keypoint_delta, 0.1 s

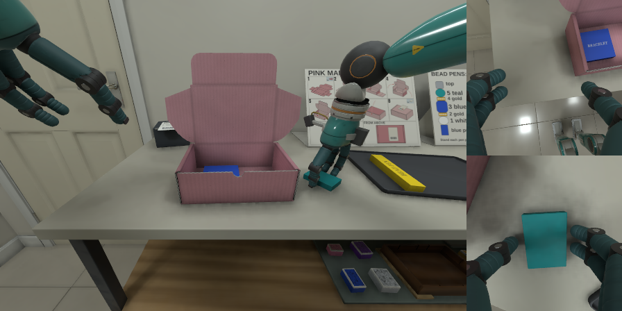R 218 214 347, -3 99 11, 79 -4 61, 62, tips 0 -40 146, 12 39 147, -12 39 147. L -210 43 234, 9 84 53, 98 0 -18, 90, tips 0 54 146, 12 -53 146, -12 -53 147. Base. Head 0 25. Camera 1052, 0 42 91, 100 0 0

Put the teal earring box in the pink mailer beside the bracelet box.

R500498501515500511485501488t500511500i500489500m500488500 L500500500504500499496500501t500500500i500500500m500500500 B500500500
